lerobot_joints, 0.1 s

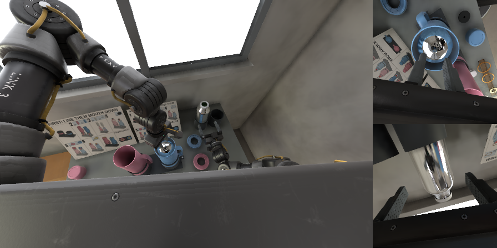R joints 18 24 -94 72 72 -6 -130, 500 -165 171, 98 22 0, -22 97 8, 104. L joints 100 5 -117 133 -63 -10 90, 329 88 343, 0 -1 -100, -84 55 -1, 30. Torso joints 916. Base. Camera 116 -4 874, 49 -3 -87, -6 -100 0
{"right_j1.pos": 18.1, "right_j2.pos": 23.7, "right_j3.pos": -93.5, "right_j4.pos": 71.9, "right_j5.pos": 71.9, "right_j6.pos": -5.7, "right_j7.pos": -130.1, "right_grip.pos": 95, "left_j1.pos": 100.0, "left_j2.pos": 4.9, "left_j3.pos": -116.8, "left_j4.pos": 133.4, "left_j5.pos": -63.3, "left_j6.pos": -10.1, "left_j7.pos": 90.3, "left_grip.pos": 27, "t1.pos": 915.9, "forward.pos": 0.0, "left.pos": 0.0, "turn_left.pos": 0.0}

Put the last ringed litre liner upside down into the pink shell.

{"right_j1.pos": 16.9, "right_j2.pos": 22.0, "right_j3.pos": -91.9, "right_j4.pos": 69.4, "right_j5.pos": 72.3, "right_j6.pos": -5.8, "right_j7.pos": -134.5, "right_grip.pos": 95, "left_j1.pos": 100.1, "left_j2.pos": 4.9, "left_j3.pos": -116.7, "left_j4.pos": 133.3, "left_j5.pos": -63.3, "left_j6.pos": -10.0, "left_j7.pos": 90.3, "left_grip.pos": 27, "t1.pos": 915.0, "forward.pos": 0.0, "left.pos": 0.0, "turn_left.pos": 0.0}
